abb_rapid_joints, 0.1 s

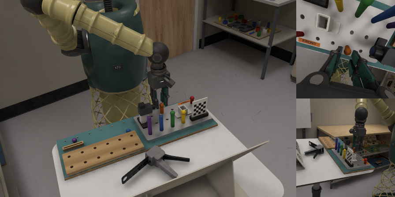R joints 135 7 58 107 -48 -61 62, 591 151 79, -1 0 -100, 22 -97 0, 28. Torso joints 566. Camera 1524 -30 785, -80 11 -59, 18 98 -6
MoveAbsJ [134.5,7.4,58.0,106.8,-48.0,-60.8,61.8], vmax, fine, tool0;
g_MoveTo 28.5;
Set_torso [565.7];

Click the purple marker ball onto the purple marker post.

MoveAbsJ [134.5,7.5,58.0,106.8,-47.9,-61.0,61.7], vmax, fine, tool0;
